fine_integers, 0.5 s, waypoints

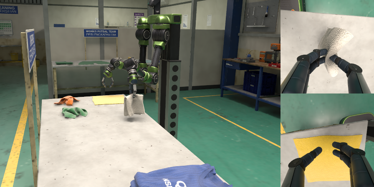R 471 -120 902, 0 0 -100, -100 8 0, 26, tips 0 -22 145, 12 21 146, -12 21 146. L 444 595 978, 0 5 -100, 5 100 5, 4, tips 0 13 144, 12 -8 146, -12 -8 145. Base. Camera 1016 2356 1441, -32 -92 -23, -94 33 1
47050,-12010,90230,-21338,23014,-50,2604,0,-2213,14536,1151,2108,14635,-1151,2095,14648,44419,59483,97845,-742,-31391,-862,388,0,1318,14440,1151,-792,14642,-1152,-769,14510,0,0,0

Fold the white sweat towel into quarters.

47060,-12072,90214,-21337,23014,-45,2612,0,-2189,14530,1152,2101,14628,-1152,2083,14653,43449,67591,97460,-745,-31403,-1147,0,0,-1091,13094,1151,1275,13600,-1151,989,13680,3,-66,-1
